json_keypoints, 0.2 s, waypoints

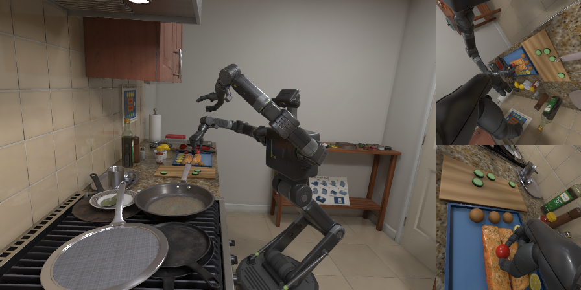R 429 -437 981, 0 0 -100, 85 52 0, 14, tips 15 26 124, 15 65 125, 7 45 62, -10 42 56, -22 41 51. L 547 0 1325, 66 -63 -40, 74 46 49, 66, tips 15 -6 124, 24 -88 125, 6 -87 126, -10 -40 66, -22 -39 60. Base. Camera 959 1204 1417, -37 -90 -22, -93 37 6
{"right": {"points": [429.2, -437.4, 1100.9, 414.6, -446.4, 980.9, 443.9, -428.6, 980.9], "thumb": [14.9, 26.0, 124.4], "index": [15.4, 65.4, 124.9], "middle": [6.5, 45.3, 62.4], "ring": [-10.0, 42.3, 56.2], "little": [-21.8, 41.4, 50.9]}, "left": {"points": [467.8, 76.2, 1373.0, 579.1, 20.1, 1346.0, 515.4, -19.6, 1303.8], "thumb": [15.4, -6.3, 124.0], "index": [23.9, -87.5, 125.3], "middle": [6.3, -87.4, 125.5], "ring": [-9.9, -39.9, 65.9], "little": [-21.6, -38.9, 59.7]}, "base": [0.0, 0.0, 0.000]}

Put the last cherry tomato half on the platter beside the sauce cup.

{"right": {"points": [396.5, -486.2, 1100.5, 387.4, -490.7, 980.5, 405.6, -481.6, 980.5], "thumb": [15.4, 33.4, 123.0], "index": [16.7, 58.0, 123.0], "middle": [6.5, 45.3, 62.3], "ring": [-10.5, 41.9, 56.7], "little": [-21.1, 40.6, 51.5]}, "left": {"points": [467.8, 76.3, 1373.0, 579.3, 20.5, 1346.1, 515.3, -19.6, 1303.5], "middle": [6.3, -87.6, 125.6], "little": [-21.4, -38.9, 59.7]}, "base": [-0.3, -0.1, 0.000]}
